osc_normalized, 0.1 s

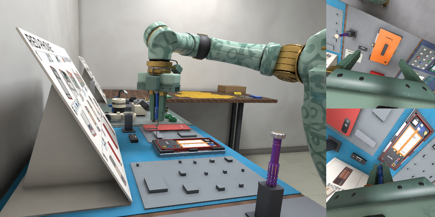R 562 -313 85, 0 0 -100, -65 76 0, 13. L 535 224 234, 0 0 -100, 0 100 0, 110. Base. Camera 807 268 221, -40 -90 -18, -91 40 5

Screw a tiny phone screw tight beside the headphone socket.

[0.041, -0.094, 0.007, 0.002, -0.001, 0.255, 0.99, 0.000, 0.000, 0.000, 0.000, 0.000, 0.000, -1.00, 0.000, 0.000, 0.000]
